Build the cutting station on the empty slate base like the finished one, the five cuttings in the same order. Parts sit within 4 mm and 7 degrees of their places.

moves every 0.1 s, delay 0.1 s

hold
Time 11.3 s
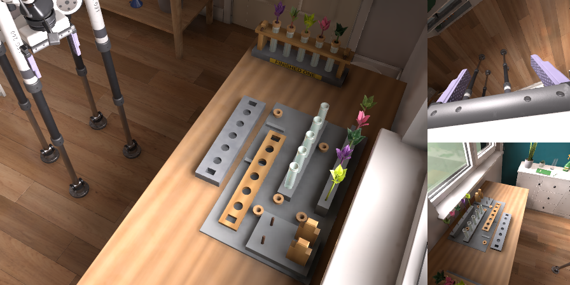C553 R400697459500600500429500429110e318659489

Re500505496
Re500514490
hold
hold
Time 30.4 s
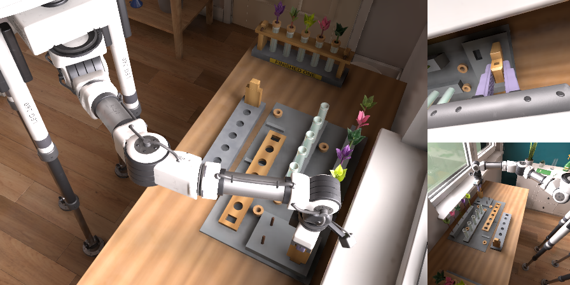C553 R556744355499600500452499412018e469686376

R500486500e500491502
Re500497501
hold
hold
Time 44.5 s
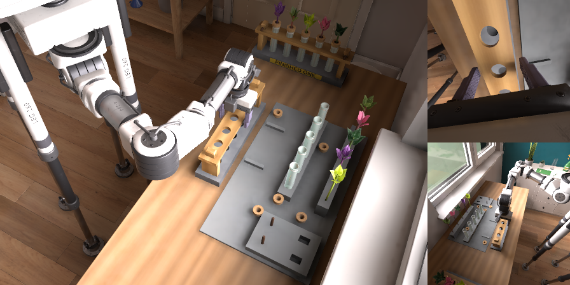C553 R518751456500600500589500454072e473684379

R500494499e500493502
R500485499
R502479492497498502460
R506480478493494504460
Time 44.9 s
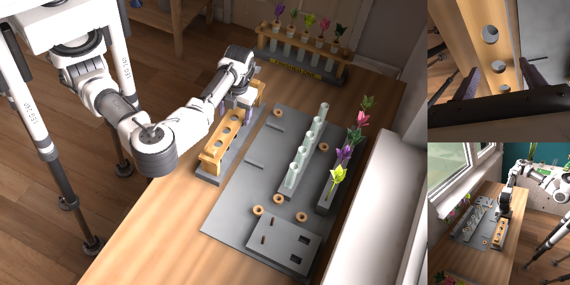C553 R518746456500600499589500455072e472682379

R509486467490491505460
R511493462488490505500e498484502
R511498461486489504467e500485504
R512501461486489503500e500488504
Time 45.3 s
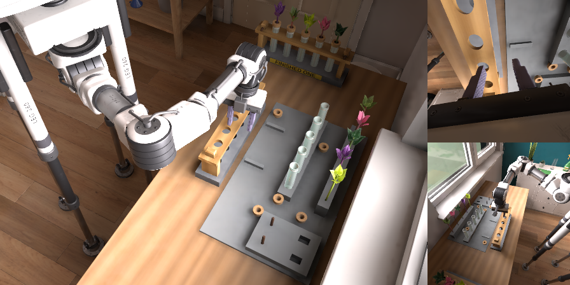C553 R522741441494598484594501467041e471675380

R512503461486489503500e499490502
R512503460486489503500e499490502
R512503461486489502500e499491502
R512503461486489502500e498492501
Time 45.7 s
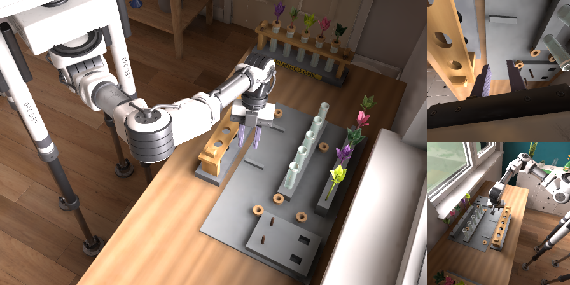C553 R527742424493593463599500483030e471671381

R513503461486489501500e498492501
R514503461486489500500e497492501
R513503462486489500500e497494500
R513503462486489499500e496494499
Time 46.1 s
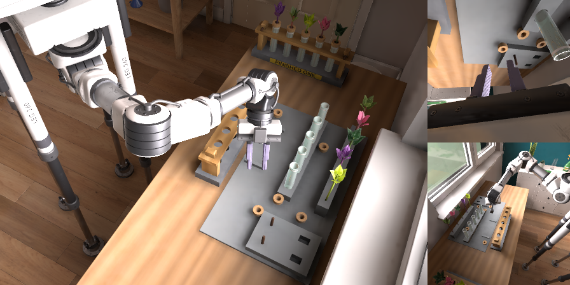C553 R533744407499583444600501500030e470667382

R514503462487489498500e496493500
R514504462487489498500
R514504462486489497500
R514506463486489497500e494510492
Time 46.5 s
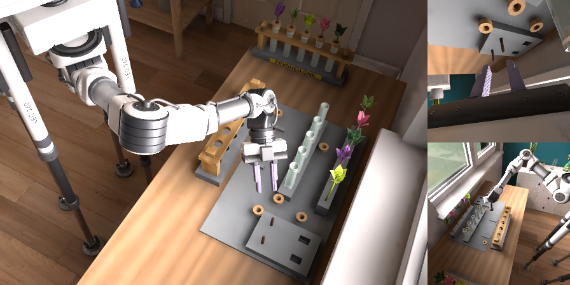C553 R538746390511570429599501516030e468665381

R512508469489491497500e494516490
R509510479493494497500e496513493
R505507488496496498500
hold
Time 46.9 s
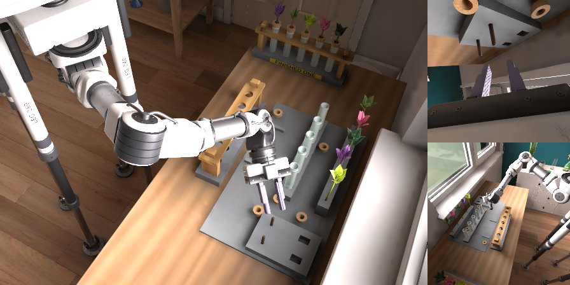C553 R543749378523558422596500528030e466670378

hold
R500501501500500500500
hold
R500504500500500500494
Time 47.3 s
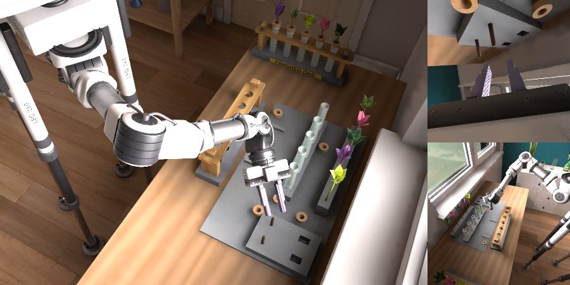C553 R543750378523558422596500529030e466670378

R500510500
R500516500
R500521500
R500520500
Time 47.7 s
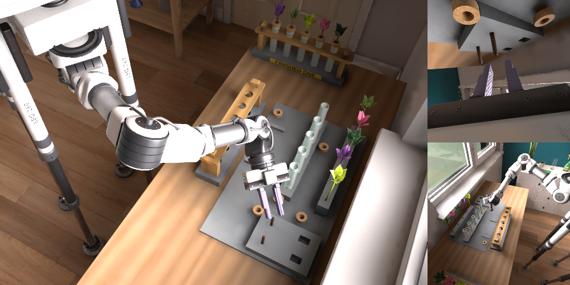C553 R543753378523558422596500529024e467673378

R500516500
R500510500
hold
R500501500
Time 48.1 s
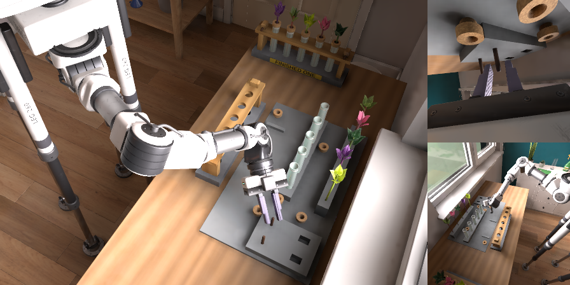C553 R543761378523558422596500529024e469678378

R500500500500500500476
hold
hold
hold
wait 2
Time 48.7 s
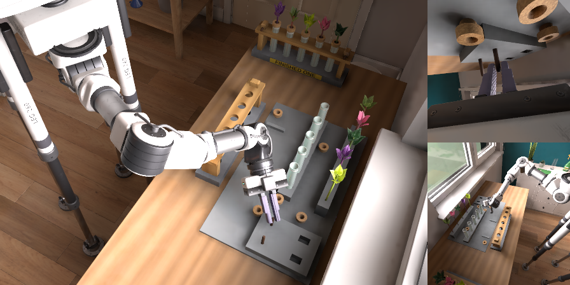C553 R543761378523558422596500529007e469678378

R500499500
R500491500
R500483500
R500480500e496484501
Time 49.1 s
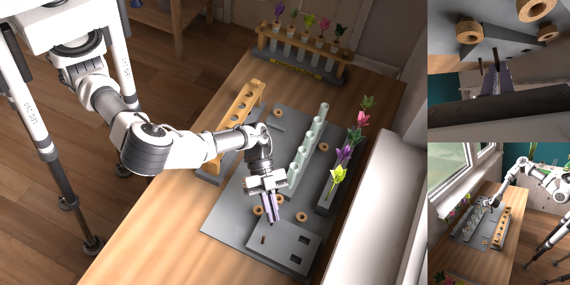C553 R543759378523557422596500529006e468677378

R500482500
R500489500
hold
hold
